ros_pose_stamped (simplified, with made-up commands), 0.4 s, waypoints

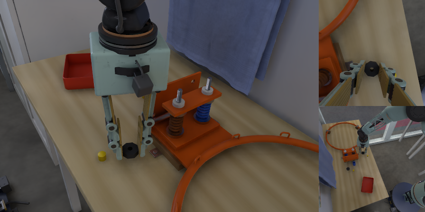R 674 558 50, 0 0 -100, -40 -92 0, 34. Camera 1007 358 465, -61 50 -62, 60 80 5
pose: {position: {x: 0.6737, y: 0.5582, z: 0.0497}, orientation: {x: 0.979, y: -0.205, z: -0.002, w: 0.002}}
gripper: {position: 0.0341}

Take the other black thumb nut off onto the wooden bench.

pose: {position: {x: 0.6730, y: 0.5579, z: 0.0274}, orientation: {x: 0.966, y: -0.257, z: 0.002, w: 0.000}}
gripper: {position: 0.0267}
